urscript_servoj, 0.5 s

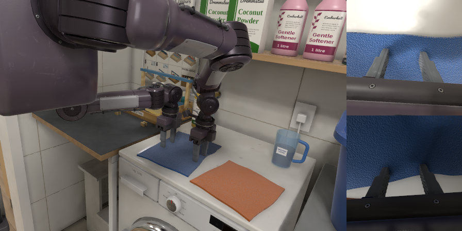R joints 83 7 -119 57 -60 10 46, 558 -69 868, 0 1 -100, 99 16 0, 51. L joints 19 -5 -19 76 11 -96 107, 534 85 868, 0 0 -100, 99 16 0, 51. Torso joints 835. Base. Camera -102 -560 1321, 67 66 -35, 72 -69 8
servoj([1.4433, 0.1171, -2.0766, 0.9979, -1.0511, 0.1678, 0.7997]) # right
rq_move(137) # right
servoj([0.3333, -0.0932, -0.3232, 1.3334, 0.1905, -1.6724, 1.8738]) # left
rq_move(138) # left
set_torso([0.835])
set_base([0.000, 0.000, 0.0000])

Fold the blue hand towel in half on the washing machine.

servoj([1.4418, 0.1248, -2.0737, 1.0076, -1.0428, 0.1603, 0.8012]) # right
rq_move(103) # right
servoj([0.3291, -0.0955, -0.3158, 1.3357, 0.1890, -1.6671, 1.8694]) # left
rq_move(101) # left
set_base([0.000, 0.000, -0.0001])
